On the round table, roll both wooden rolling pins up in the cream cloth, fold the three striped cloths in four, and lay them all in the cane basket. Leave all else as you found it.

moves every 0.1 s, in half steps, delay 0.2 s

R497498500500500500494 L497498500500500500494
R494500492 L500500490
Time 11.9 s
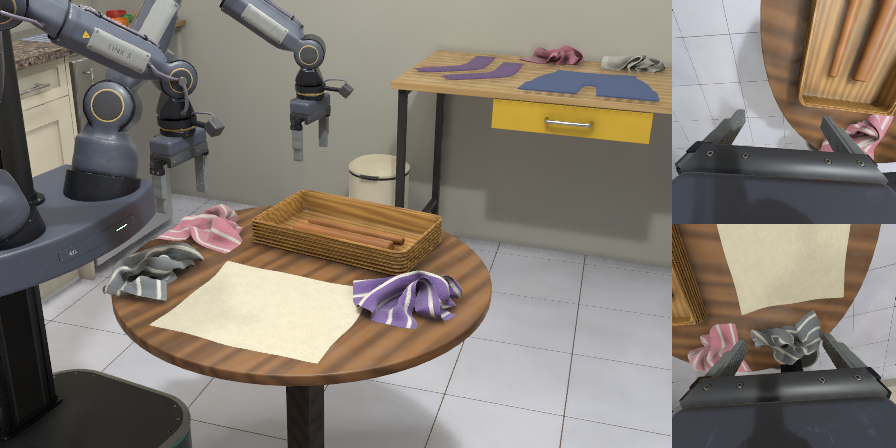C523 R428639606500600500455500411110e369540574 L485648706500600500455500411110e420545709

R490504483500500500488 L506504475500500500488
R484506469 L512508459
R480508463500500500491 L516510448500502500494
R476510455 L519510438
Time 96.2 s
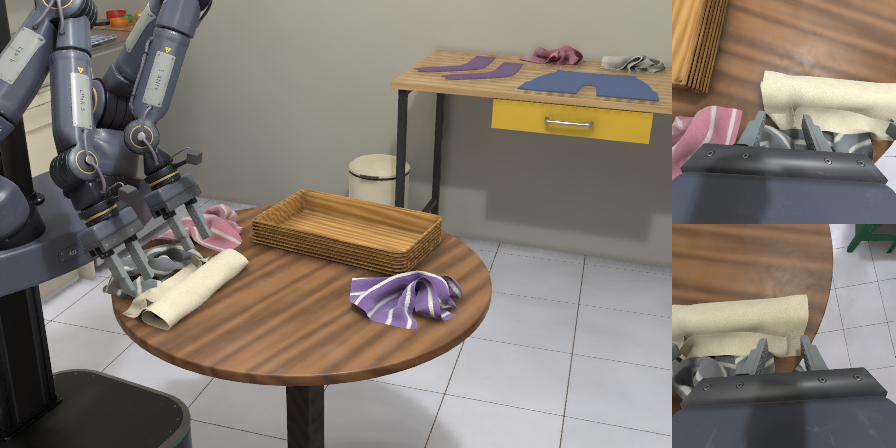C523 R411668580544588481460500408046e375555637 L431667624544588480459500409052e427548664

R493480500506500511500 L496476501506510511500
R490488503504500512500 L497480502504508509500
R499480498503500508500e450456300 L497478500504508509504
R505470494502500506500e445478299 L496478498507510510500
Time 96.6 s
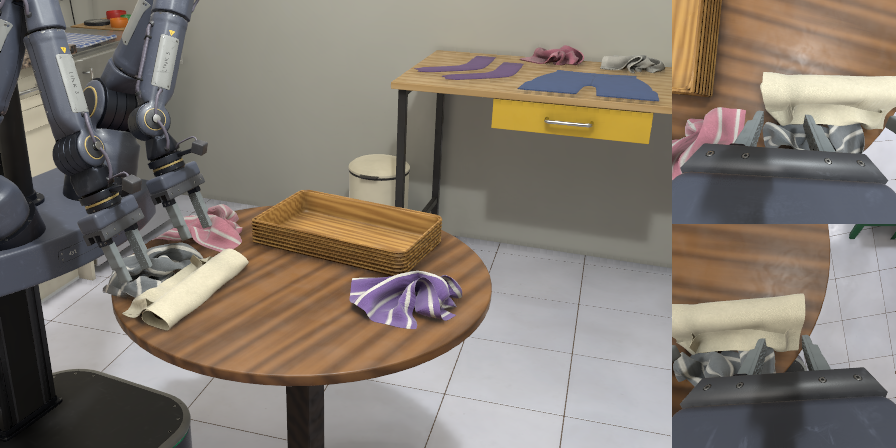C523 R410663580536592484460500409050e367540616 L431662624535592481453500412057e422542674

R500466493504502509503e447496352 L496476501508512511500
R493472498505500514504e461504412 L497476502507514512505
R493478500506500515500e474506445 L498478504507516512500
R495484496506500515500 L498482501507520510503
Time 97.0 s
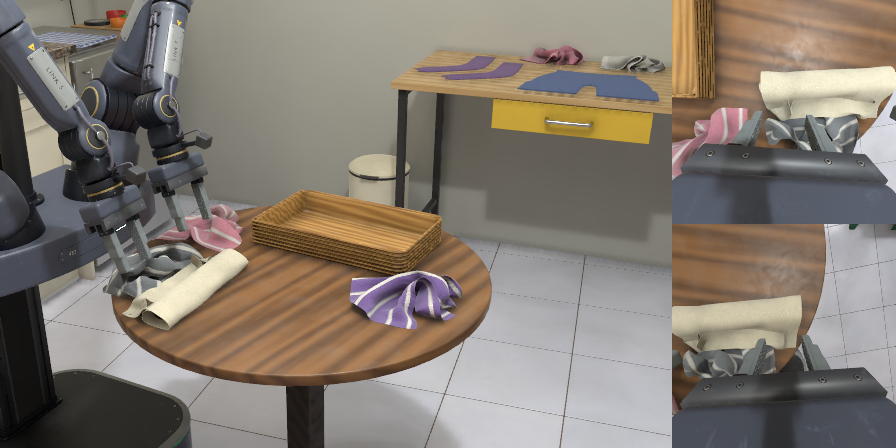C523 R410657579530594487459500409050e356534580 L430657624527595483446500416066e419540681

R494488489507500512500 L503486500509522508500
R494490482507500512500 L509490498509526508504
R496490471507500512500 L513492498509530508500
R497492462506498515503 L518492494506532508504
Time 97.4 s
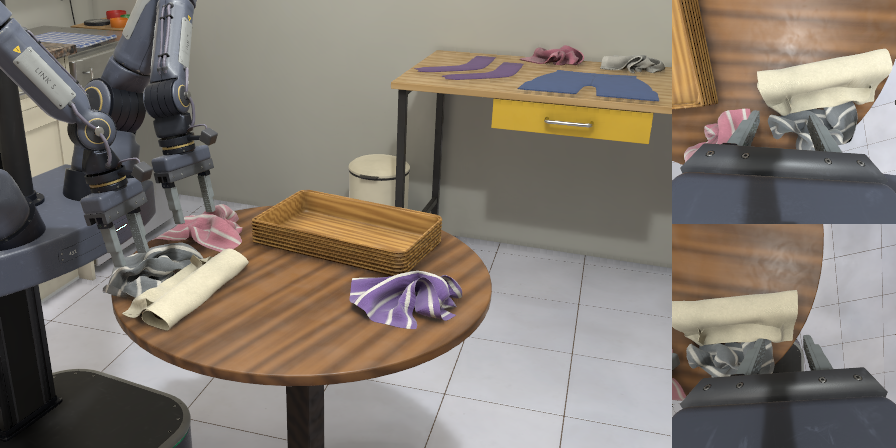C523 R409654577521597491459500409054e351535571 L431654624518597485435500424073e420540687

R496494455506500515500 L521492492508534507500
R496494455505500514504 L524494492508536504503
R497494452504500512500 L524494492508536504500
R498494454504500512500 L525494494505534504504
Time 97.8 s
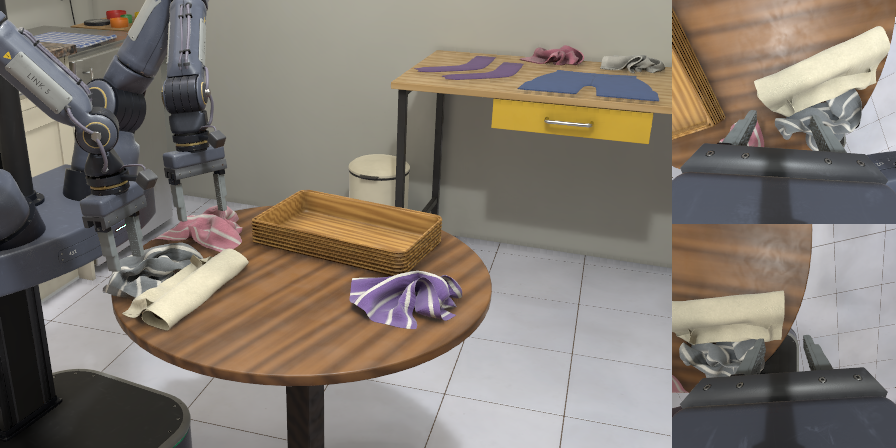C523 R409653569511599496459500409056e350537565 L435652622509599487419500441080e424543689

R498496457506500511500 L524496492505530504500
R498496464503500508500 L520496493506526501504
R497496470502500506500 L514496495506520501500
R496498481501500504503 L509496498503514500500
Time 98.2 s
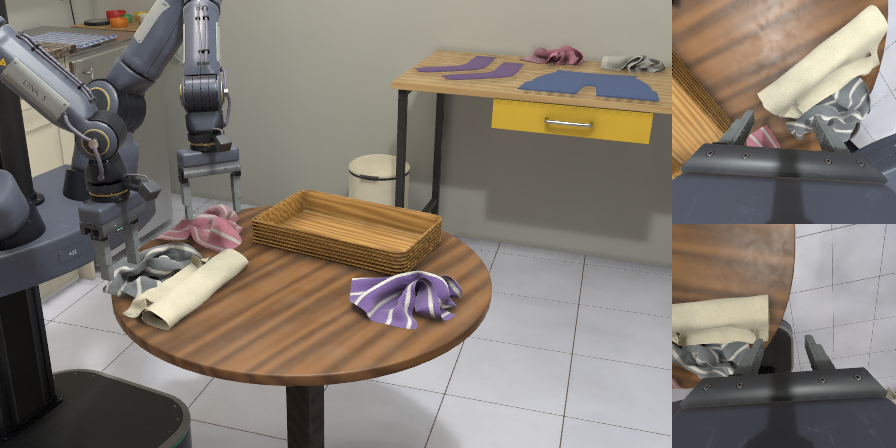C523 R409652560503600500459501409058e351538562 L440652621504599490408500461088e430547690

R498498491
hold
L498500501500500500500
R498500501
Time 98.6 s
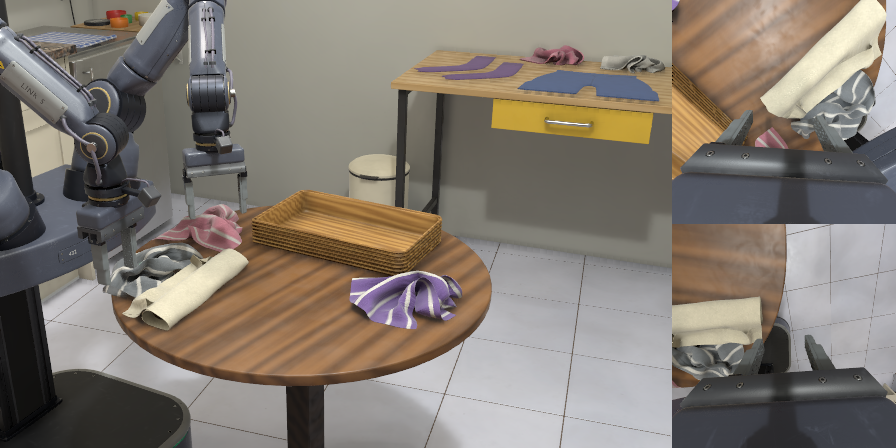C523 R409652556500600500459500409058e351539560 L442651620503600491405500469088e432548689

hold
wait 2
L497502492500506500500
L494506485502514499497
L492508476503522500500
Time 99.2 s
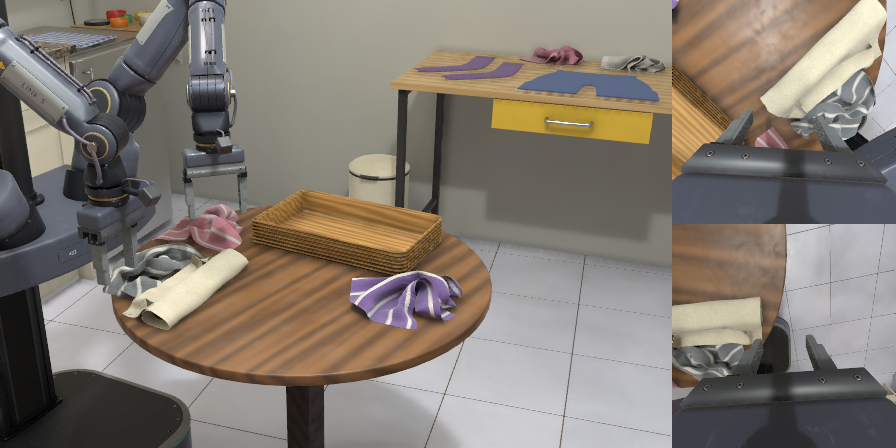C523 R409652556500600500459500409061e352539560 L442651620503600492405500469088e432549689

L490510473503524500500
L489512468503528500500
L488514467504532499500
L488514464504534499500
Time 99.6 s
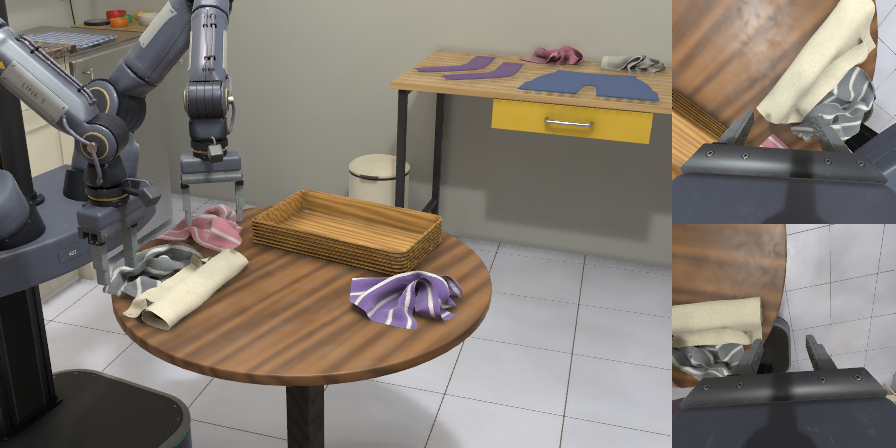C523 R409652556500600500459500409061e352539560 L440653615501600493401500484085e435551685

L487516462503534500497
L487516462503534500500
L487518462504536499500
L488518464504532499500
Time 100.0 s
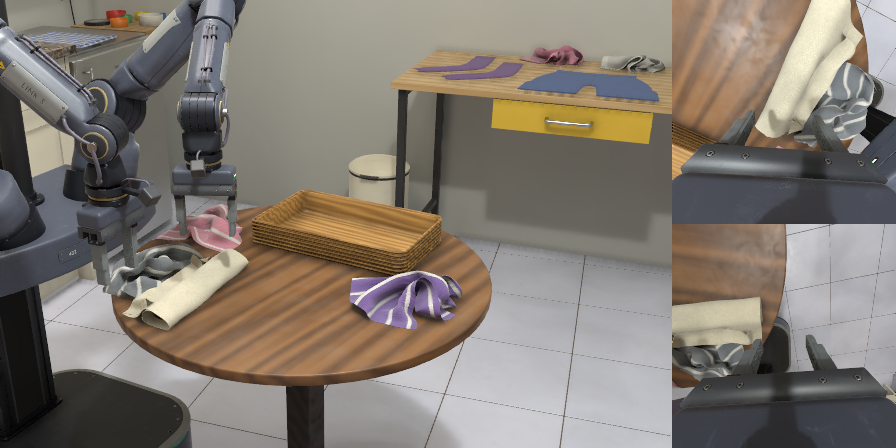C523 R409652556500600500459500409061e352539560 L438657607500600496400500509082e440556677

L489518466503530498500
L491518472502526499500
L490520477502522499497
L494518485502514499500
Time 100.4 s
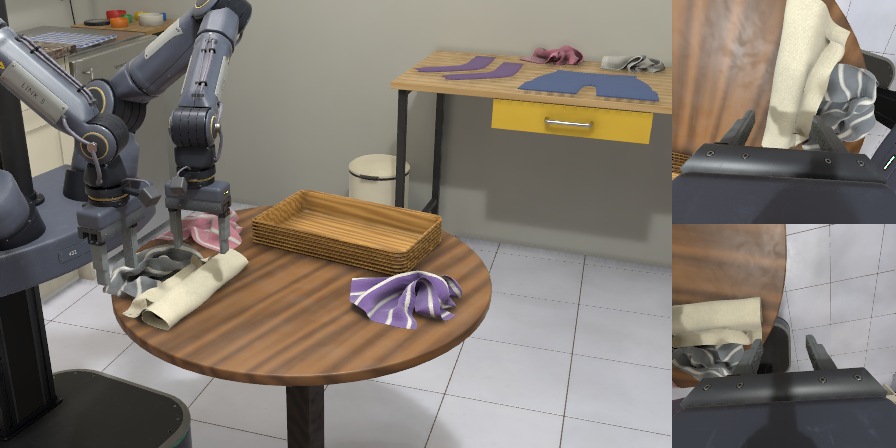C523 R409652556500600500459500409061e352539560 L436661600500600499405500531082e443561668

L494520489502510499500
L498520494
L498522497
L498524497
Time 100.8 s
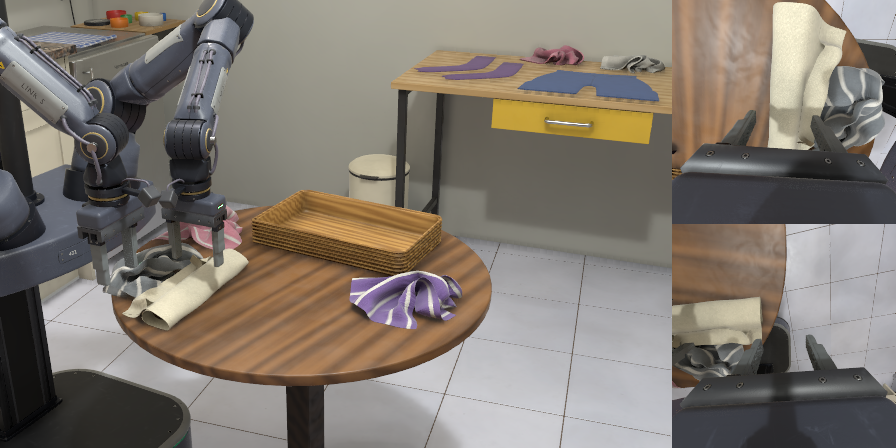C523 R409652556500600500459500409061e352539560 L435665596500600500409500541079e444565662

L497526500
L498528501e511520492
L498528501
L497528500
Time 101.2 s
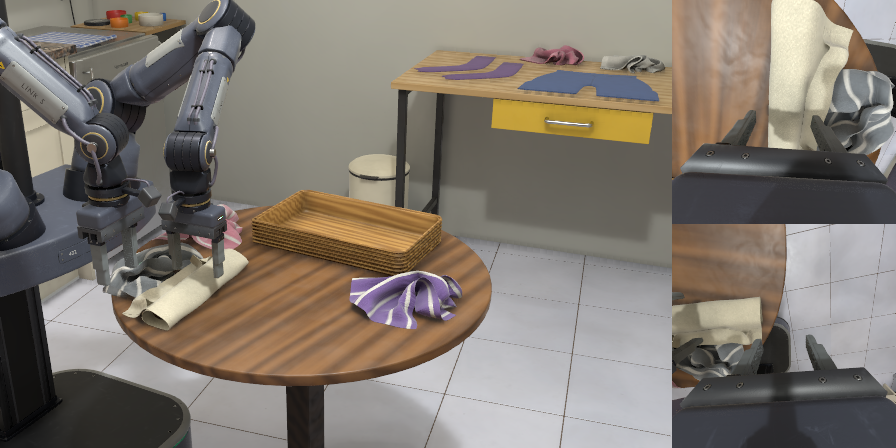C523 R409652556500600500459500409061e352539560 L435670596500600500409500541079e445568660

L499526498
L497524500
L500522500
L498516501
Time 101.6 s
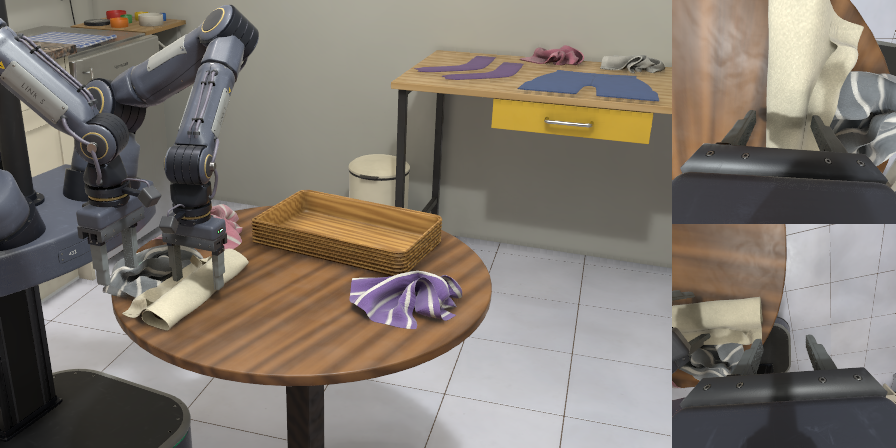C523 R409652556500600500459500409061e352539560 L434676595500600500409500540079e447571657

L498512501
hold
hold
hold
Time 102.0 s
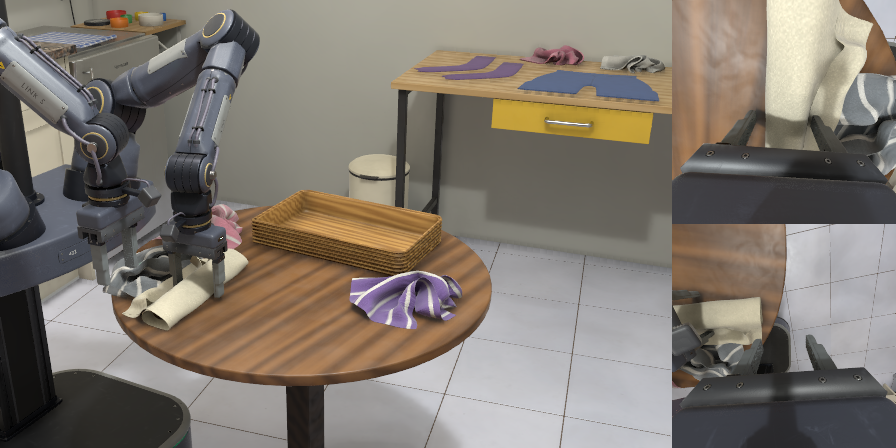C523 R409652556500600500459500409061e352539560 L434680595500600500409500540079e447573656

L498498501500500500495
hold
hold
hold
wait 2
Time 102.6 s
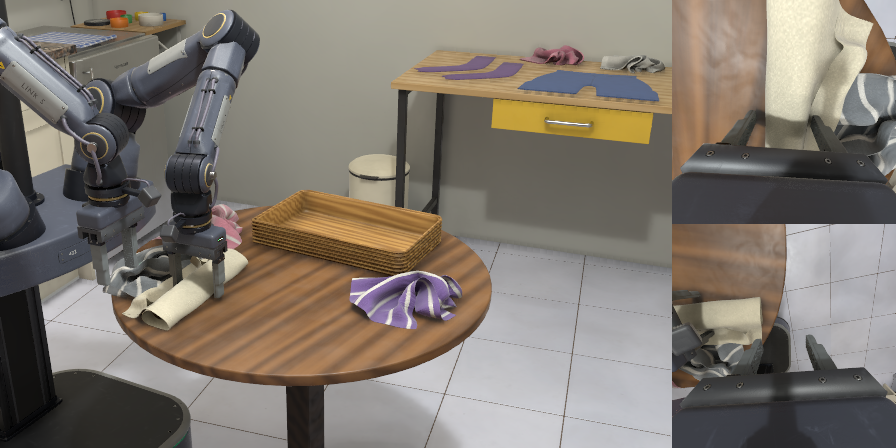C523 R409652556500600500459500409061e352539560 L434680595500600500409500540079e447573656

L500500500500500500495
hold
L500500503500500500497
L500498503
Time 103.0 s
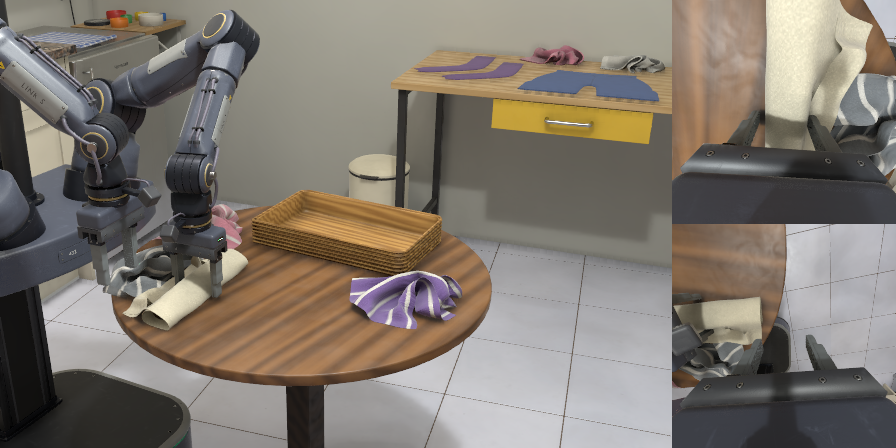C523 R409652556500600500459500409061e352539560 L434680595500600500409500540069e447573656

L498498501499500498495
hold
L498500501500500500495
hold
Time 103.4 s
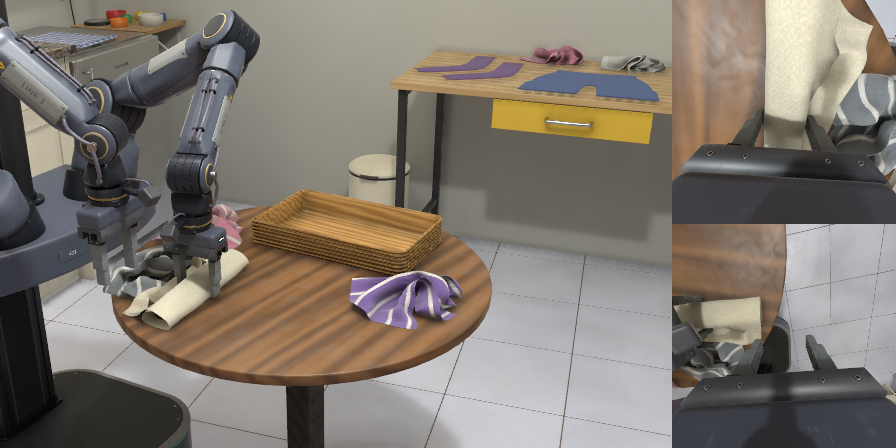C523 R409652556500600500459500409061e352539560 L434680595500600500409500540061e447573656

L501498502500500500495
hold
L498500501500500500495
L498500501
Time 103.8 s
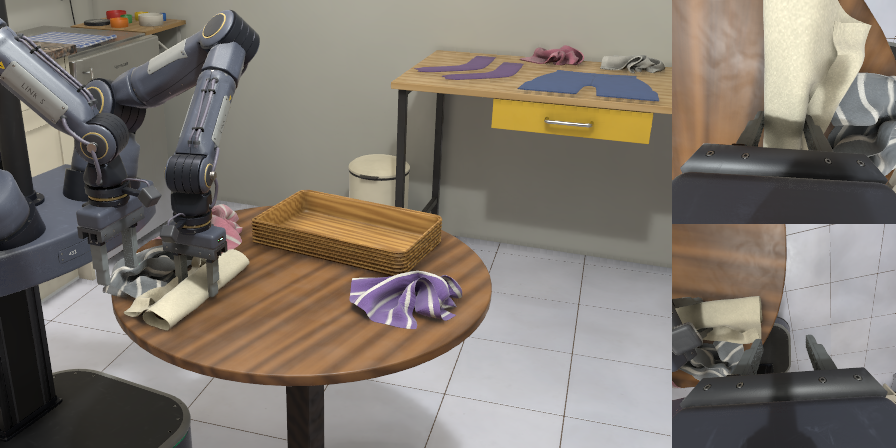C523 R409652556500600500459500409061e352539560 L434680595500600500409500540054e447573656

L498500501500500500495
hold
hold
hold
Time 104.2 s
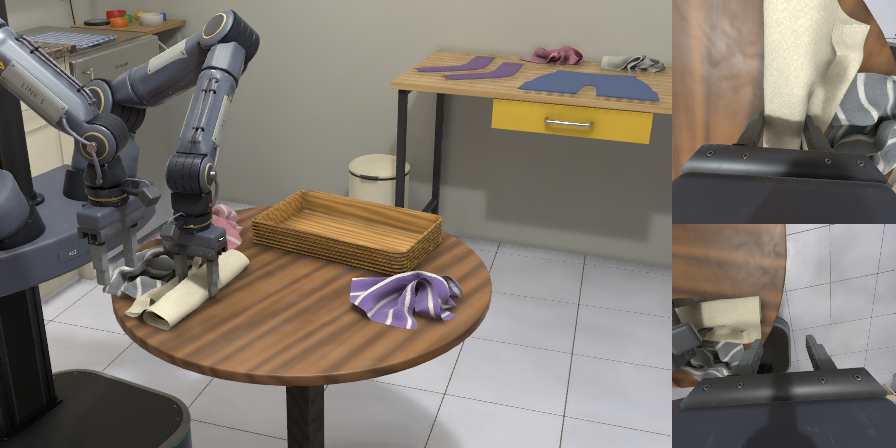C523 R409652556500600500459500409061e352539560 L434680595500600501409500540053e447573656

L501496502
L503492500
L503486500
L502482499
L503478500499500498504
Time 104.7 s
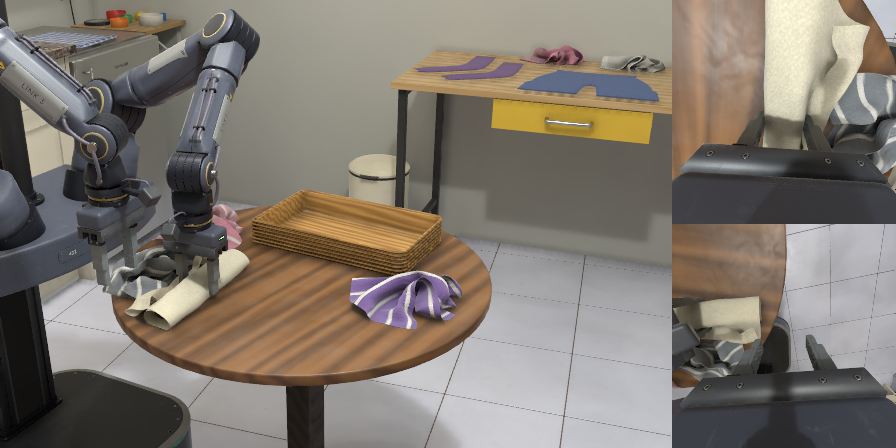C523 R409652556500600500459500409061e352539560 L435679595500600501408500540053e447573656

L503476500
L503474500
L504474499
L504474499
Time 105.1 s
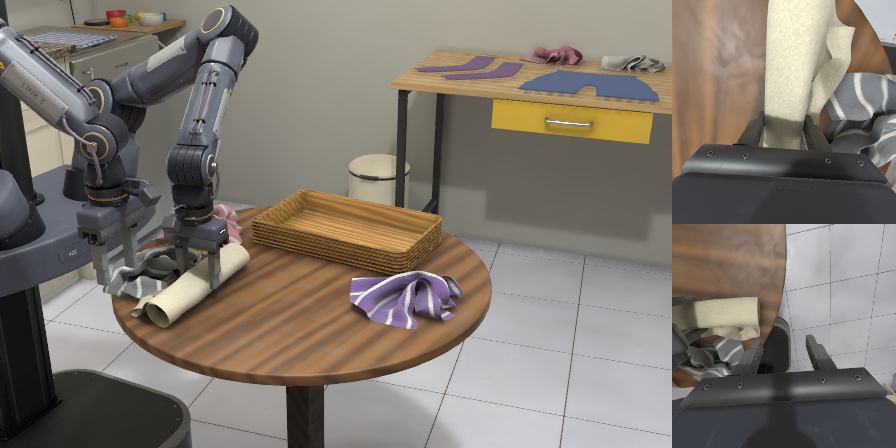C523 R409652556500600500459500409061e352539560 L435675595500600500409500540053e446571657

L506476501
L508476501
L511474502500498500500
L514472502500496500500
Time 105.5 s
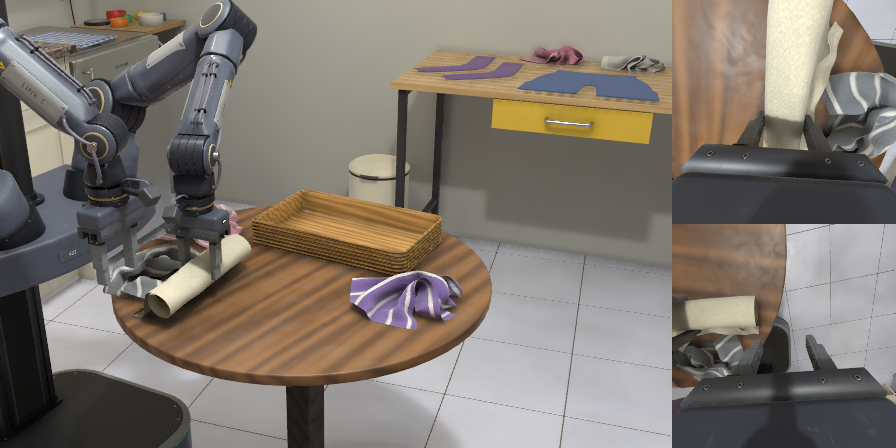C523 R409652556500600500459500409061e352539560 L437671595500600500409500540053e446569659

L515472504500494500500
L519472506500490500500
L522470506500490500500
L525470506498488501500e503496520
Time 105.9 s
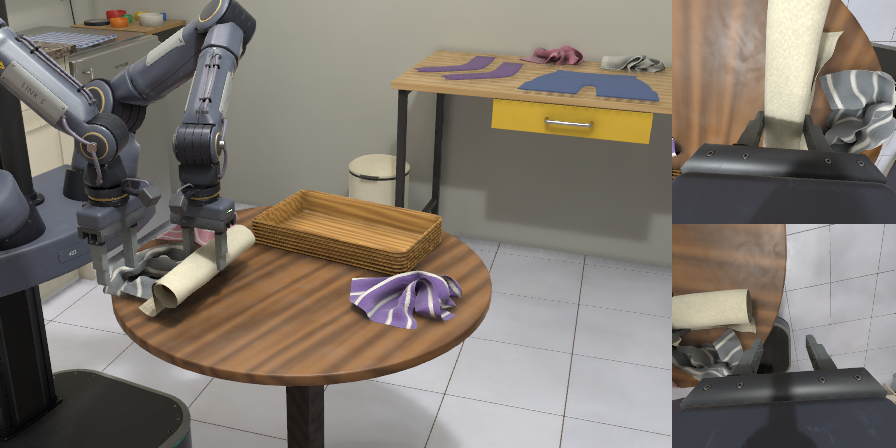C523 R409652556500600500459500409061e352539560 L439665595500600500408500538053e445567662

L523470508500488500500e502496519
L524470509500486500500
L523470508500488500500
L523472508500488500500
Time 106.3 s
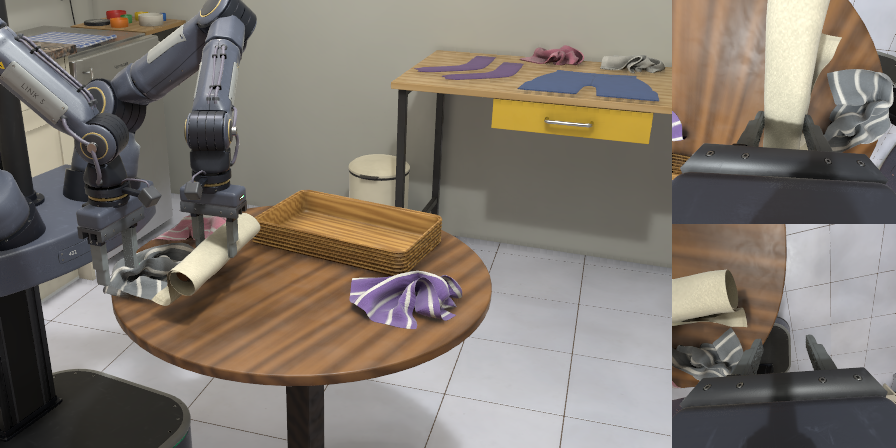C523 R409652556500600500459500409061e351539560 L445660596500600500405500530053e445565666

L522476506500488500500
L518478507500488500500
L515480506499490498500
L514484505499492498500
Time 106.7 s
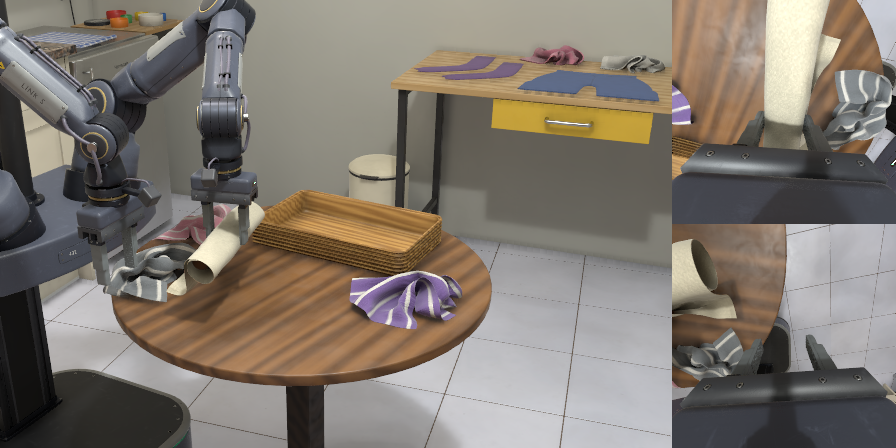C523 R409652556500600500459500409061e351539560 L450654597500600500402500522053e444563668

L511488504
L505492504500498500500
hold
hold
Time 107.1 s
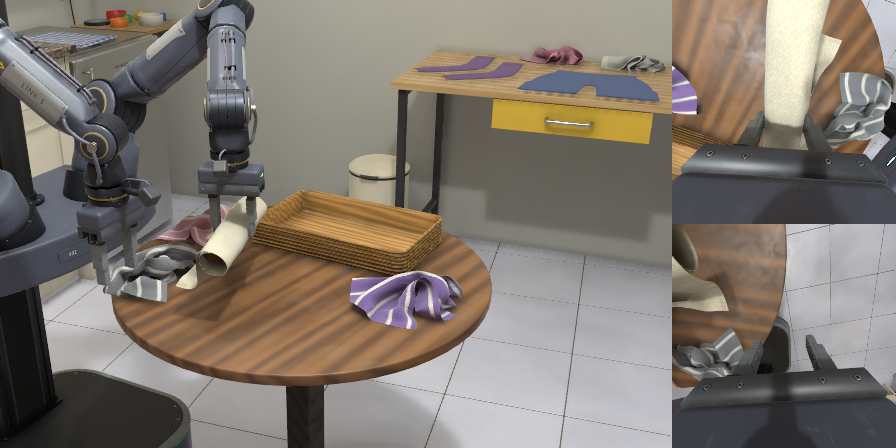C523 R409652556500600500459500409061e351539560 L453652598500600500401500516053e444562670

hold
hold
hold
hold
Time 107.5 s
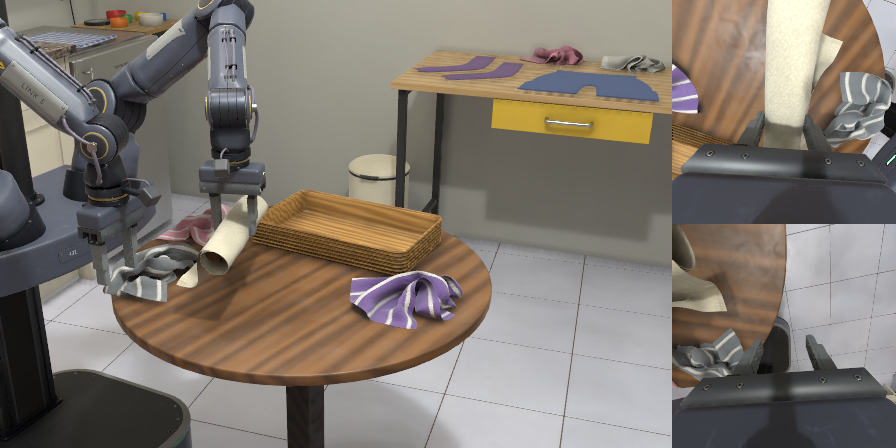C523 R409652556500600500459500409061e351539560 L453651598500600500401500516053e444562670

hold
hold
hold
hold
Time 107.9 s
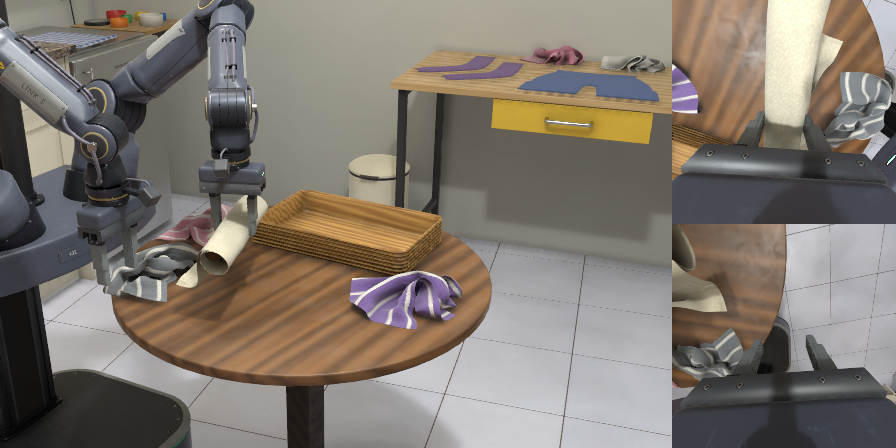C523 R409652556500600500459500409061e351539560 L453651598500600500401500516053e444562670

L508498511500494500500
L517496520500488500500
L526496528500482500500
L531496532500480500500
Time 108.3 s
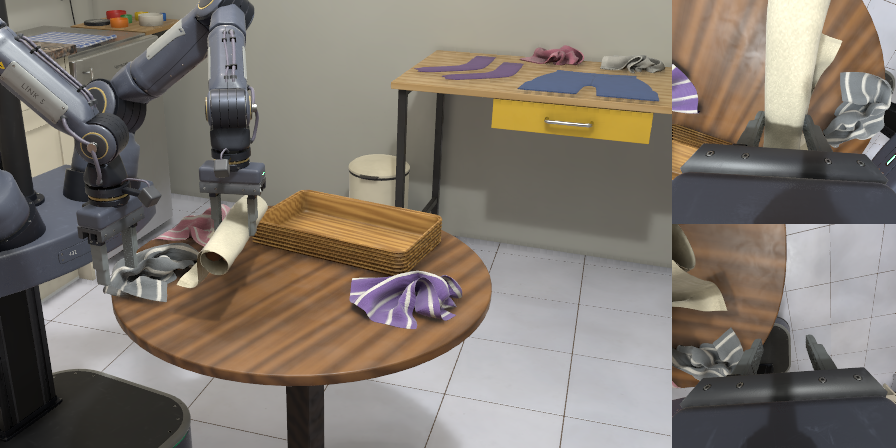C523 R409652556500600500459500409061e351539560 L453651599500600500401500515053e444562670

L538496537500478500500
L540496540500476500500
L542494543500472500500
L545494544500470500500
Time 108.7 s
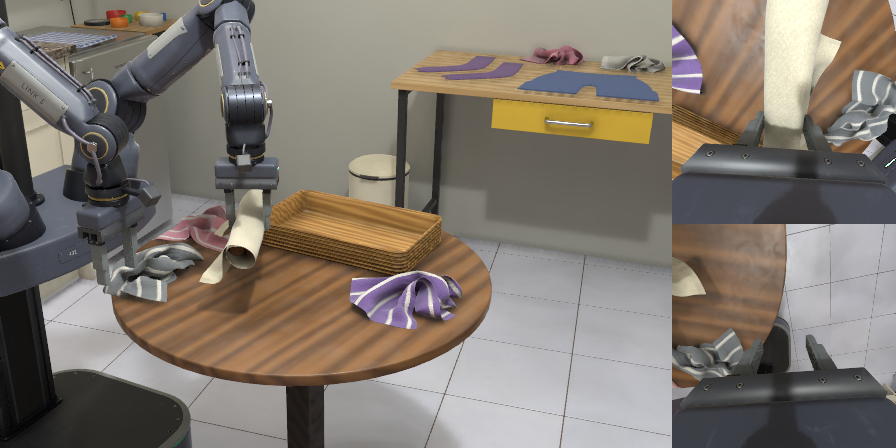C523 R409652556500600500459500409061e351539560 L460651605500600500400500501053e444561675

L549494548502470499500e504502529
L549496548502470499500
L547496550500470500500
L547496550500468500500
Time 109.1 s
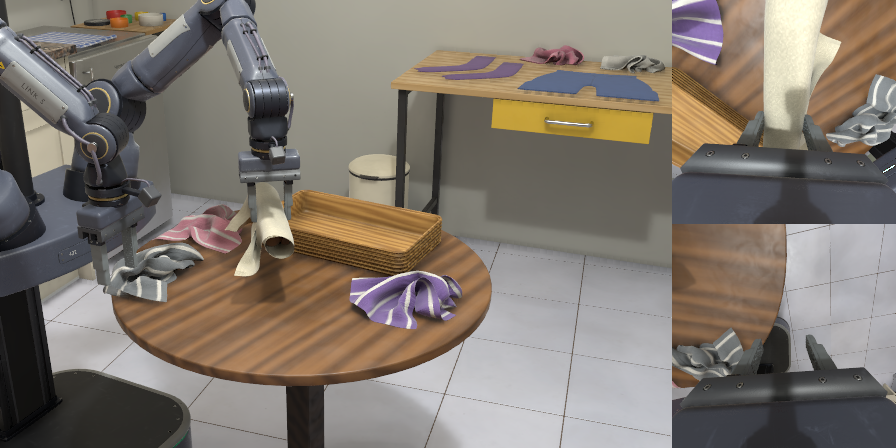C523 R409652556500600500459500409061e351539560 L469650614500600500402500480053e444560681

L544496549500470500500
L542496546500472500500
L542496546499472498500
L537496542500476500500
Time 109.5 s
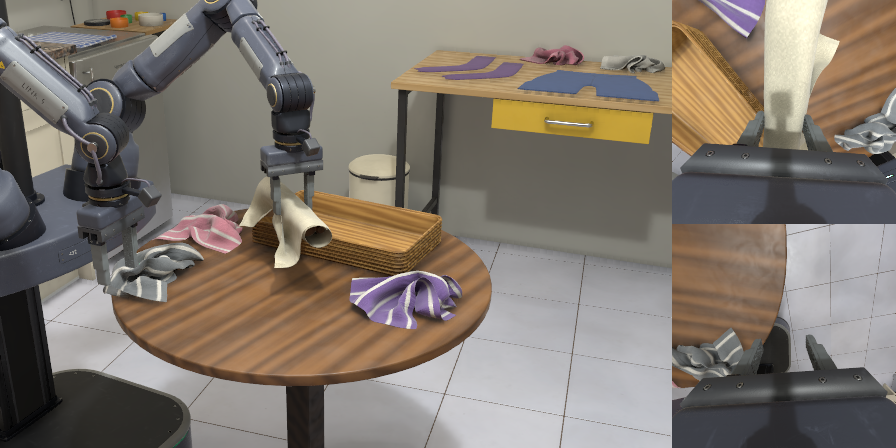C523 R409652556500600500459500409061e351539560 L479650624500600500408500460053e444560686

L534498542502476499500
L534500542502476499500
L534500545500476500500
L535500546500476500500
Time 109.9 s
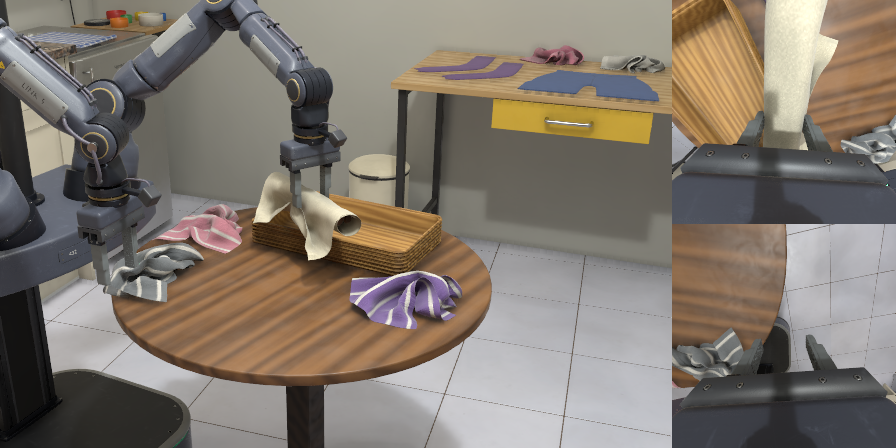C523 R409652556500600500459500409061e351539560 L488650633500600500417500444053e444560690

L536504548500474500500
L536504548499474498500
L532506546499476498500
L531506544500476500500e509514516
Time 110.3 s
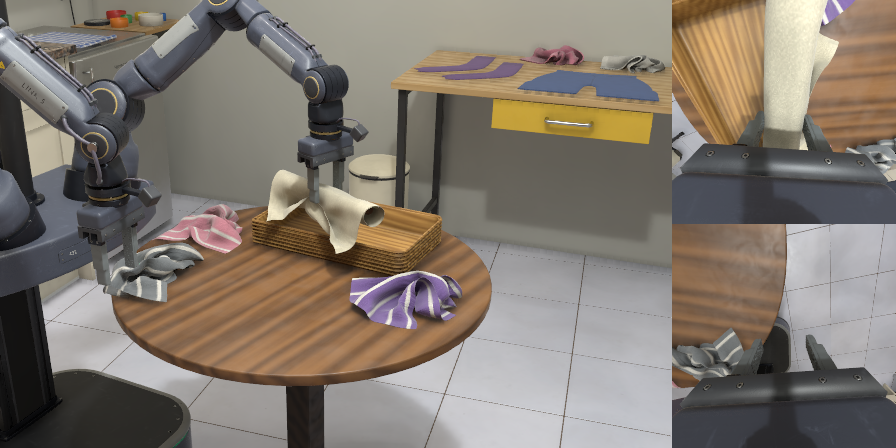C523 R409652556500600500459500409061e351539560 L495651642500600500429500430053e444561693

L530508540500478500500e512518513
L529508538500480500500
L521508532502484499500
L516508525502486499500
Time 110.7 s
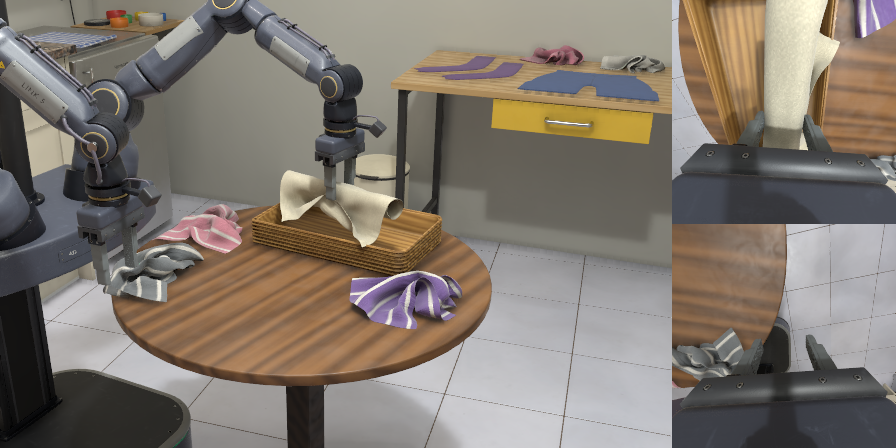C523 R409652556500600500459500409061e352539560 L502653651500600500442500419053e445564696

L513510518500490500500
L510510513500494500500
L503512508
L500512503
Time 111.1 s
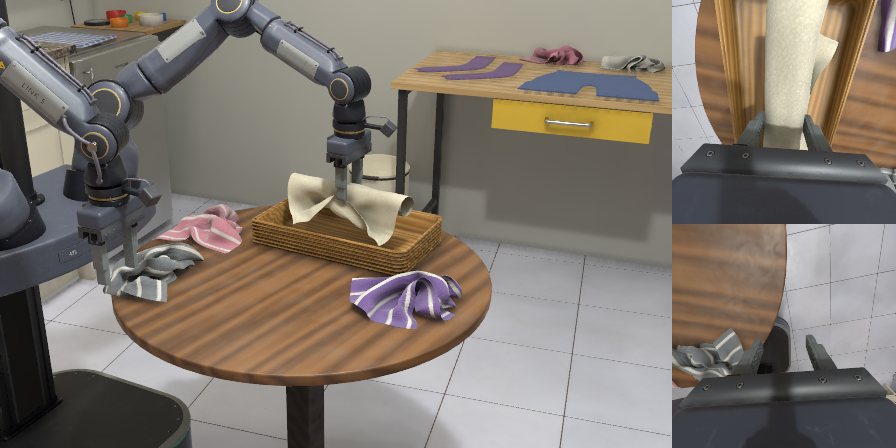C523 R409652556500600500459500409061e352539560 L507655657500600500451500413053e447566697

L498516501497500500500
L500518500
L499520498
L497522500498500501500
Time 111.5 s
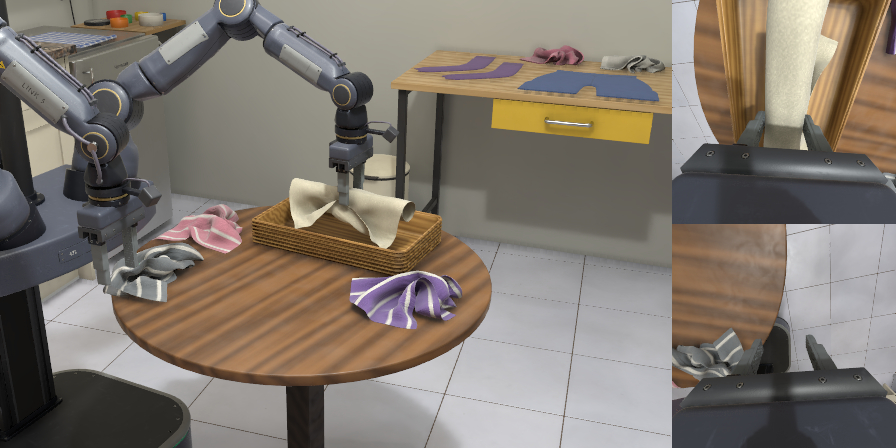C523 R409652556500600500459500409061e352539560 L507659658500600500451500413053e448567697

L497522500
L498520501498500501500
L497518500498500501500
L497518500497500502500
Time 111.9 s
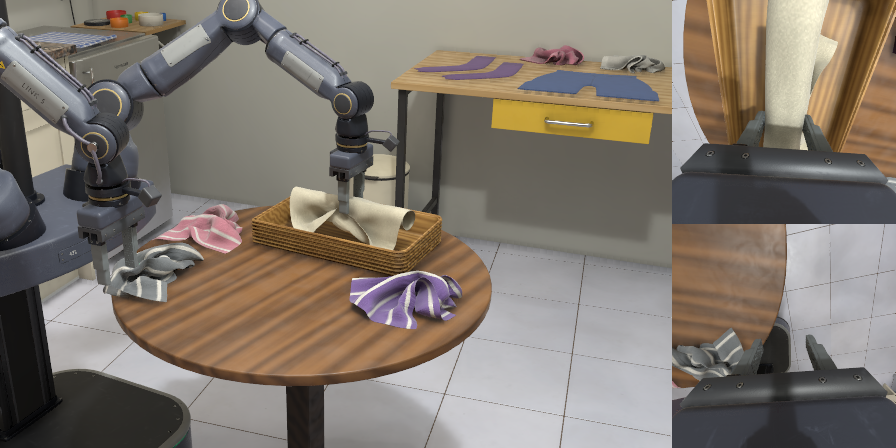C523 R409652556500600500459500409061e352539560 L507664658499600498452498413053e449569698

L498514497496500501500
L495512494496500501500
L493510488494500502500
L490510483494500505500
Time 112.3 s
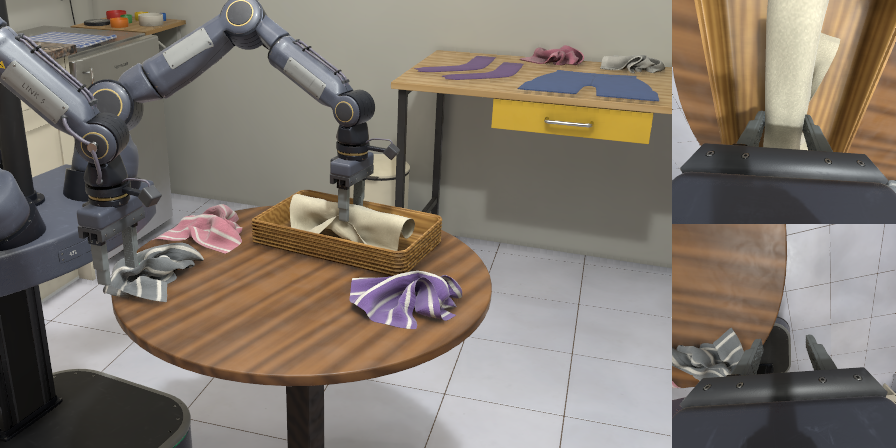C523 R409652556500600500459500409061e352539560 L507668657498600496451496413053e451572698

L488508481494500505500
L487506480492500503500
L486506478491500504500
L486506478491500504500
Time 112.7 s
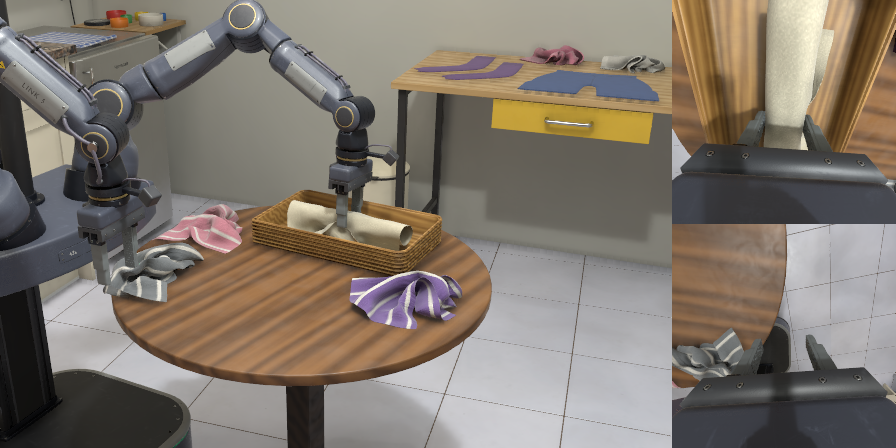C523 R409652556500600500459500409061e352539560 L506670654496600492452491413053e452574698

L487508480492500503500
L488508481492500503500
L491506484494500505500
L492506486495500504500
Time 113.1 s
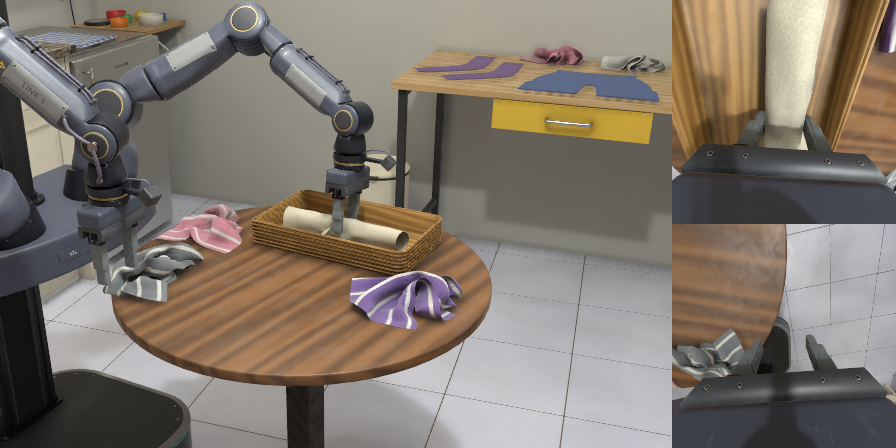C523 R409652556500600500459500409061e352539560 L504672650493599486452485414053e453575698

L492506486495500504500
L490506487494500502500
L492506489494500502500
L492506489
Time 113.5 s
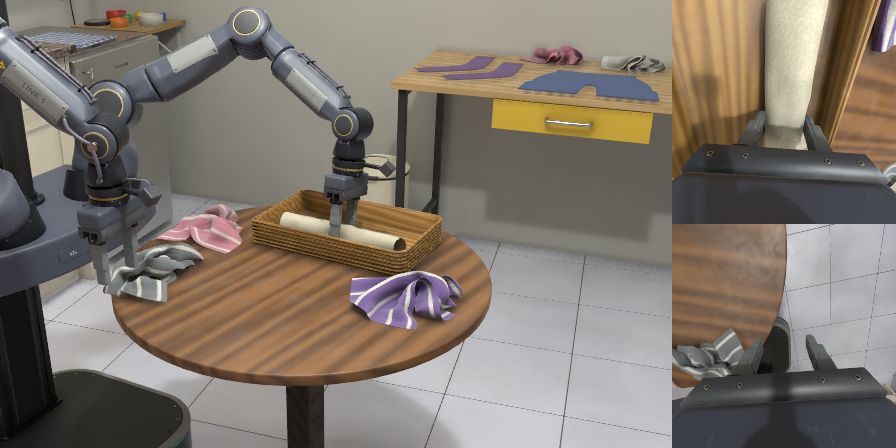C523 R409652556500600500459500409061e352539560 L502674647490598482452480414053e454578698

L493506488497500502500
L494504489497500502500
L495502494497500502500
L494502495496500501500
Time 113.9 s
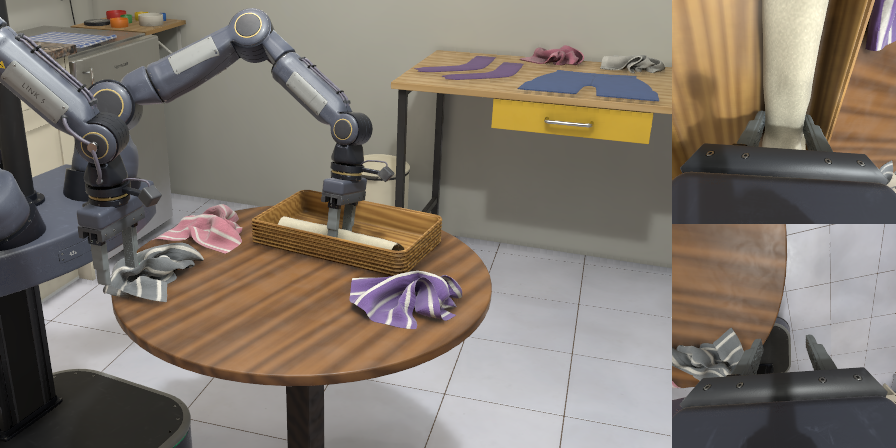C523 R409652556500600500459500409061e352539560 L501676644489597479453476415053e454579698

hold
hold
hold
hold
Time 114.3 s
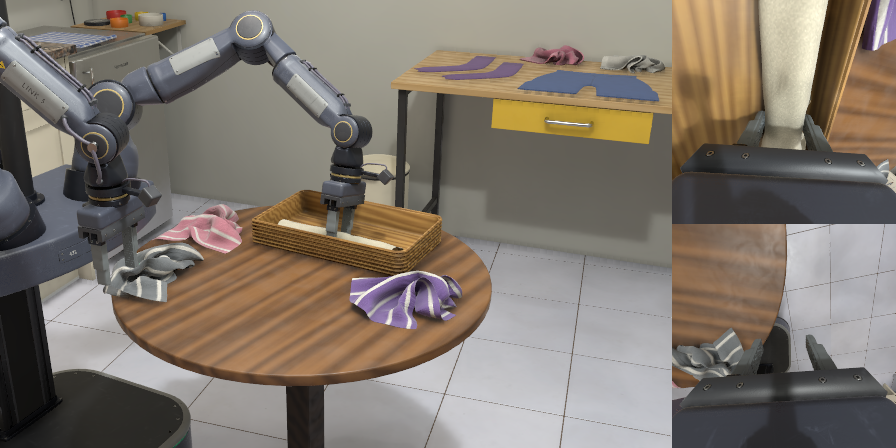C523 R409652556500600500459500409061e352539560 L500677643488597477453474416053e455580699

hold
L500500500500500500490
L500502500
L497502500
L497504500500500500510
L498504501500500500509
L496504498
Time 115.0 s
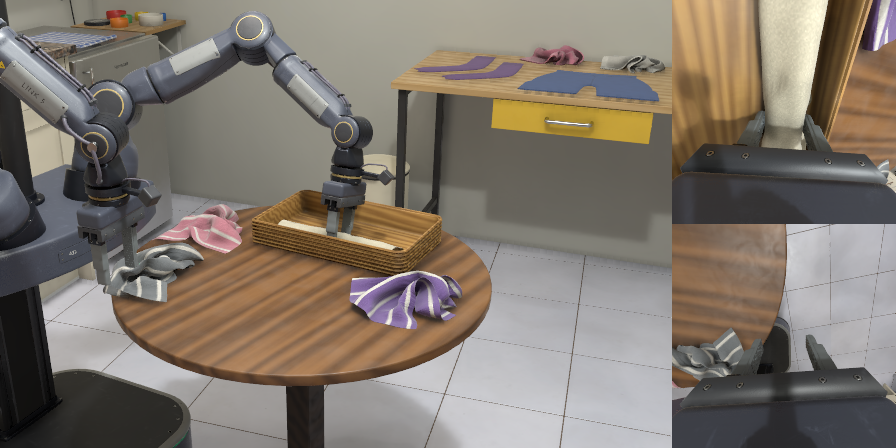C523 R409652556500600500459500409061e352539560 L500677643487597477453474416053e455580699

L500504503
hold
hold
hold
